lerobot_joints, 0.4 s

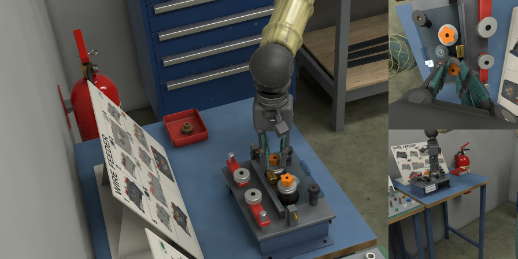R joints 141 27 38 90 -43 -74 -13, 790 -190 146, 1 0 -100, 74 -67 0, 23. Torso joints 444. Camera 1400 611 1009, -37 -70 -61, -84 53 -11
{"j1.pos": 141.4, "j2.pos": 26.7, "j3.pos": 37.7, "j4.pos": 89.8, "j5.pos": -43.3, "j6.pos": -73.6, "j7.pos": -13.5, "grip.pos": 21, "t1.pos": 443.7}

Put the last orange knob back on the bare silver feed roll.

{"j1.pos": 146.2, "j2.pos": 19.5, "j3.pos": 26.5, "j4.pos": 89.7, "j5.pos": -32.1, "j6.pos": -68.0, "j7.pos": 32.6, "grip.pos": 1, "t1.pos": 442.9}
